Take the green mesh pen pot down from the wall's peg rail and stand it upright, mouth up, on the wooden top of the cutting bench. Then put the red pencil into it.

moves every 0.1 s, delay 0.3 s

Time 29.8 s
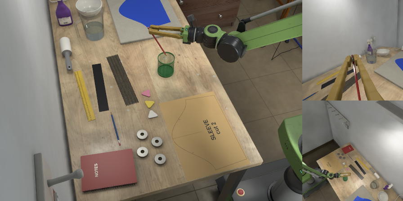C553 R503731522403505525525500597006e656644440

R504511500
R506523500
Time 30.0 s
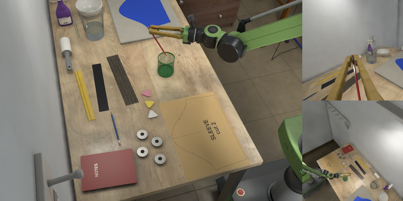C553 R503731522403505525525500597006e656644440

R508529499501500500500
R509531498
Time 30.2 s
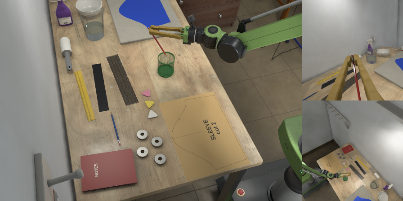C553 R503731522403505525525500597006e656644440

R509532499
R509531499500499499500
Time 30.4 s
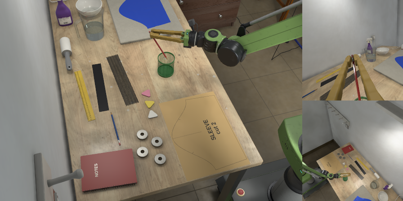C553 R505737522403505525525500597006e654646442

R508527499
R506521499
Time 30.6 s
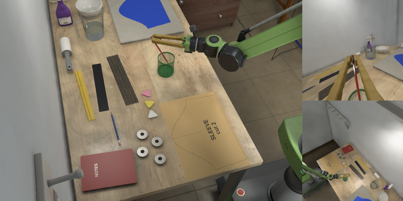C553 R506745521403504525525499597006e650648445

R504515499
R504510500
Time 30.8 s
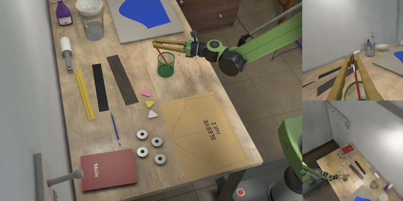C553 R508751521403504525525499597006e646650448

hold
hold
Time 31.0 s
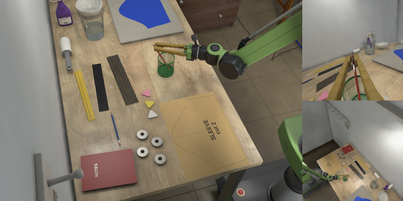C553 R509756521403504525525499597006e644652451

R501499500
hold
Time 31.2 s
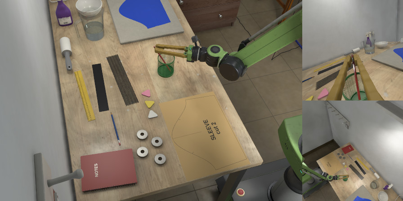C553 R510758521403505525525499597006e642653452

R501499500501500500520
hold
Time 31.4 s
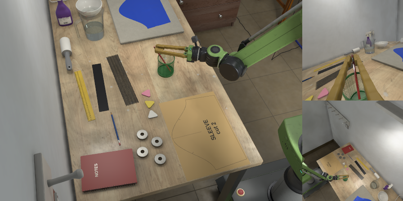C553 R510758520403505525525499597006e642653452

hold
hold
hold
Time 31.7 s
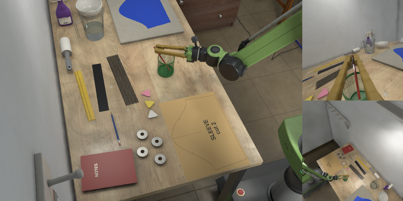C553 R509758520403505525525498597006e642653452

hold
R503499500500500500540
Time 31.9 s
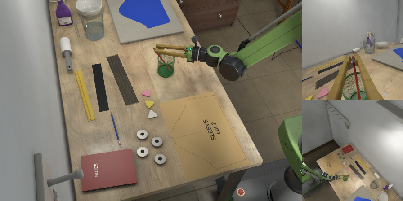C553 R509758520403505525525498597014e642653452

R515498497500500500540
R530496494500500500540
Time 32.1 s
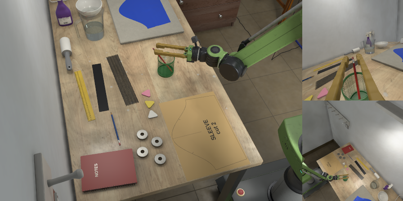C553 R509758520403505525525498597026e642653452

R539488492500500500540
R540480492499500500540
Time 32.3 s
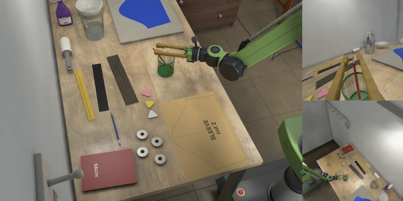C553 R510758520403505525525498597031e642653452

R535475492499500500540
R527476495500500500500
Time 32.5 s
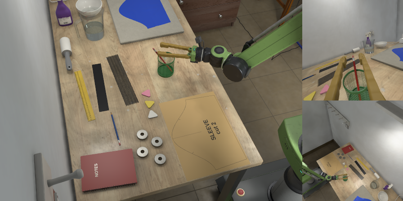C553 R516757519403505525525498597047e646651451

R515485497
hold
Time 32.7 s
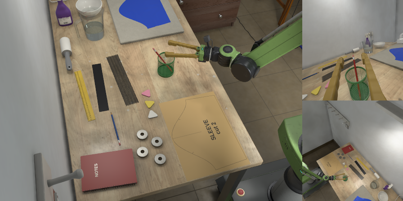C553 R524753517403505525524498597065e653647447

hold
R501499501
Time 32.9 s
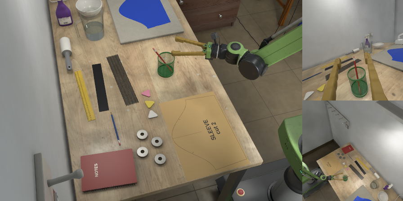C553 R530748515403506524524498597083e660644442

hold
hold
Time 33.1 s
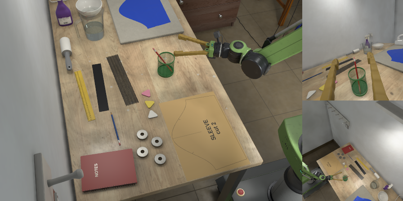C553 R531747515403506524524498597096e661643441

hold
hold
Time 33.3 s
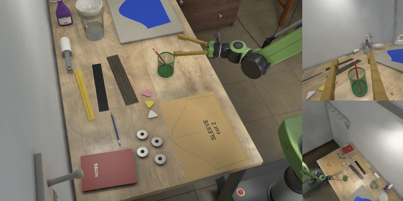C553 R531747515403505525524498597096e661643441

hold
hold
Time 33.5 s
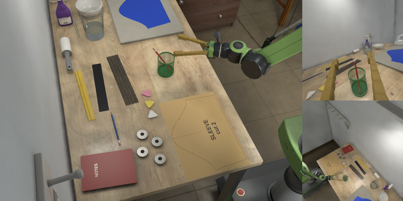C553 R531747515403505525524498597096e661643441

hold
hold
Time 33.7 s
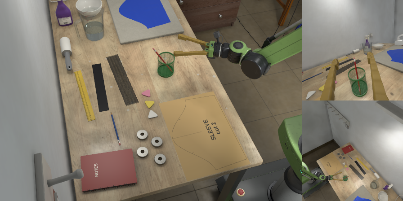C553 R531747515403505525524498597096e661643441

hold
hold
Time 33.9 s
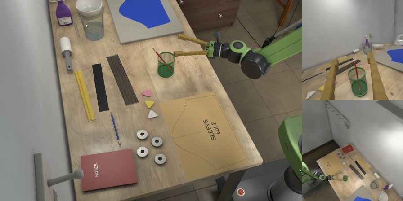C553 R531747515403505525524498597096e661643441

done
